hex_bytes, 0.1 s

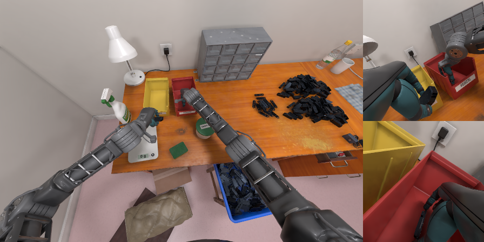R 8 702 525, -8 99 8, -14 -9 99, 48, tips 15 3 124, 15 87 125, 6 45 63, -10 43 56. L -121 540 283, 22 94 27, -6 29 -95, 7, tips 15 -30 124, 16 -61 125, 7 -44 66, -10 -41 60. Base. Head -9 63. Camera 1474, 0 89 45, 100 0 0

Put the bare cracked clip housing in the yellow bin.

8008008008008008008468017687FD7F789E801800800800800800800800800800800800800FFF800800800800800800800800800800800800800800800800800
